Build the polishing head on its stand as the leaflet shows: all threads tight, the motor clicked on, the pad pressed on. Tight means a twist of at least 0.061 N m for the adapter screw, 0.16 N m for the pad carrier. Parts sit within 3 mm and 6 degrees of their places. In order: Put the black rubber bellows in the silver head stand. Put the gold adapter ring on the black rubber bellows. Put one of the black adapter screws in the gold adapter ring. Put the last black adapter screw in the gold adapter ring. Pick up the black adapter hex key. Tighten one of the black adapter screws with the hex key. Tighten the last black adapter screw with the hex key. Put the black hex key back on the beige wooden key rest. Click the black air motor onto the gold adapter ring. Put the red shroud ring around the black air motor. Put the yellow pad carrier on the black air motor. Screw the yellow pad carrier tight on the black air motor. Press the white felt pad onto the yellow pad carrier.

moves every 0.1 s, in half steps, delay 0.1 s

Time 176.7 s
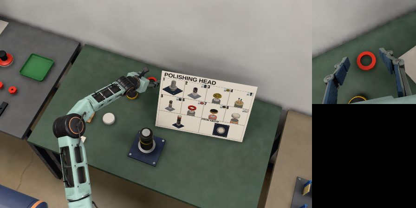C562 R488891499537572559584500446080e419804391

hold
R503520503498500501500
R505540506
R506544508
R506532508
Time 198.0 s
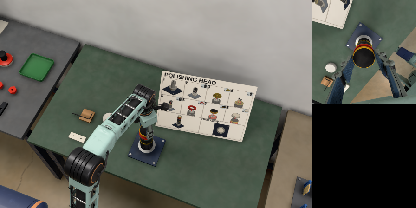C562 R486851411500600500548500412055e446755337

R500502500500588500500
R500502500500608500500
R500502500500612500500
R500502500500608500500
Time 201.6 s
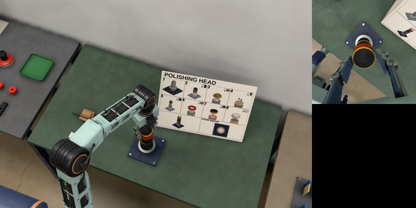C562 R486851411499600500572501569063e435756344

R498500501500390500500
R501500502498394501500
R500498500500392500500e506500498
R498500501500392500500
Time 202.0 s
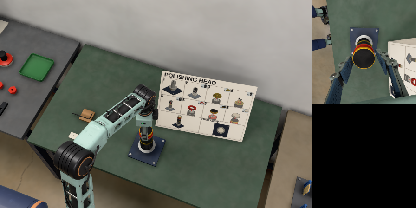C562 R486851411499600499497501600063e438756342

R497500500500390500500
R503500500500392500500
R502498499498392501500
R500500500498390501500
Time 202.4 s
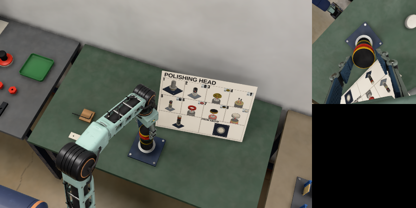C562 R486851411500600500424500565063e440755341

R500500500500392500500
R500500500501392502500
R500500500500392500500
R500500500500392500500
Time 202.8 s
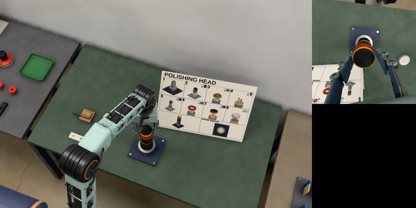C562 R486851411499600499401499488063e443755340

R499500498500394500500
R500500500500392500500
R500500500500392500500
R500500500500392500500
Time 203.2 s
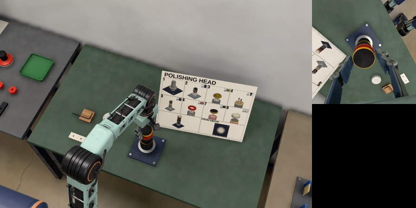C562 R486851411500600499442499418063e444755338

R500500500500392500500
R500500500498392501500
R500500500498400501500
R500500500500436500500
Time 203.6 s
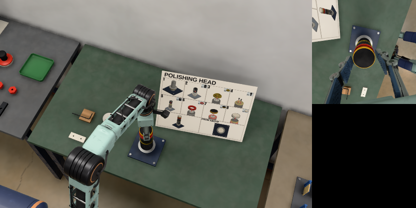C562 R486851411500600499521499402063e446755338

hold
hold
R500500500500500500490
hold
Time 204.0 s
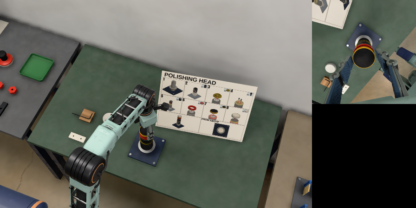C562 R486851411500600499548499412063e447755337

hold
hold
hold
hold
R500502500500546500500
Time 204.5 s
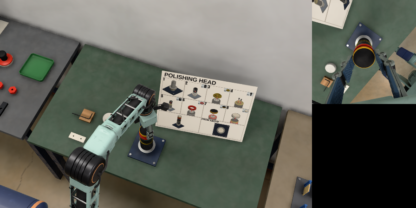C562 R486851411500600499548499412055e447755337

R500502500500594500500
R500502500500608500500
R500502500500608500500e488502507
R500502500500608500500
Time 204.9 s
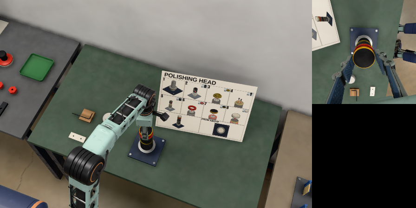C562 R486851411499600499484499401055e446755338

R500502500500608500500
R500502500500608500500
R500502500499608498500
R500502500499610498500
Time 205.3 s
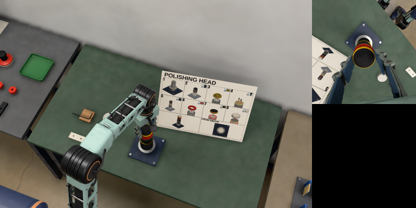C562 R486851411499600499416499445055e444755339

R500502500502608499500
R500502500502608499500
R500502500500608500500
R500502500500610500500
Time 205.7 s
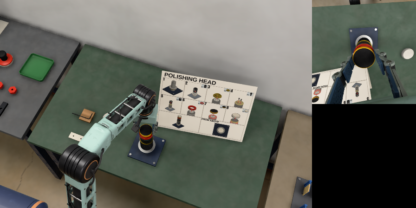C562 R486851411499600499403500525055e442755340

R500502500500610500500e486502511
R500502500500608500500
R500502500500608500500
R500502500500608500500
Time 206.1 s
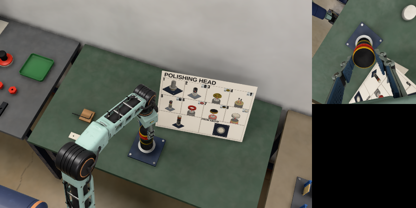C562 R486851411499600500453500588055e439755341

R500502500500610500500
R500502500500608500500
R500502500500610500500
R500502500499610498500
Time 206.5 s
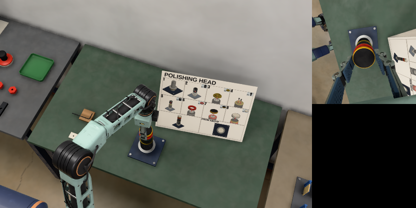C562 R486851411499600500534501594055e437756343

R500502500499606498500e480508516
R500504500500608500500
R500504500500610500500
R500504500500610500500
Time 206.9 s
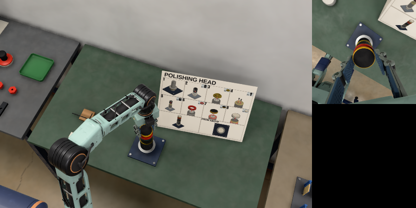C562 R486851411499600500592501538055e433757345

R500502500499600498508
R500502500499564498500
hold
R502500499500502500500
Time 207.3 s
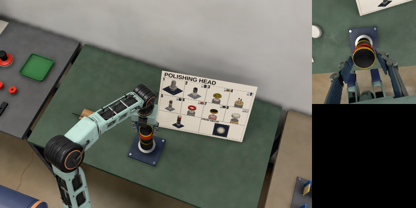C562 R486852411500600499598500480063e429759348

R500500500500492500500
R500500500500454500500
R500500500500412500500
R500500500501394502500
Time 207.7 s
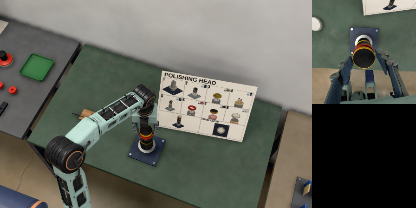C562 R486852411500600499600500504063e430758348

R500500500501392502500
R500500500500392500500
R500500500500392500500
R500498503500390500500
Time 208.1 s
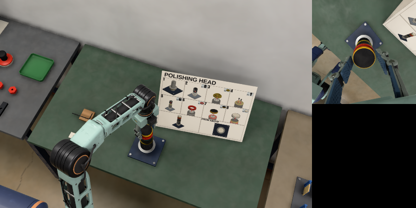C562 R486852411500600499564501577063e435757344

R501498502500392500500
R500500500498392501500
R500500500498392501500
R498500501501390502500
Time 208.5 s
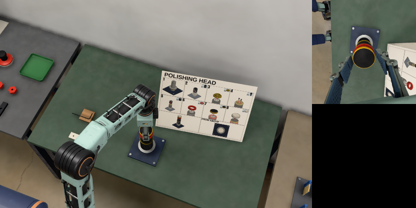C562 R486852411500600499487501599063e438756342

R500500500501392502500
R500500500500392500500e504498499
R500500500500392500500
R498500501500392500500
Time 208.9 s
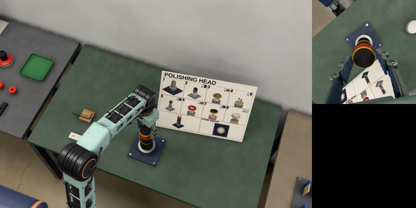C562 R486851411499600499418500557063e441755341

R502500499500392500500
R500500500500392500500
R500500500500392500500
R500498500500392500500
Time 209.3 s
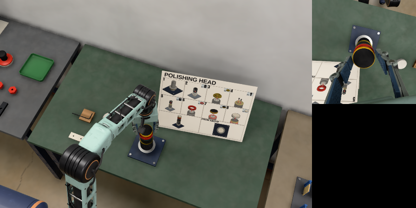C562 R486851411499600499403499477063e443755340

R500500500500392500500
R500500500500392500500
R500500500500392500500
R502500499500392500500
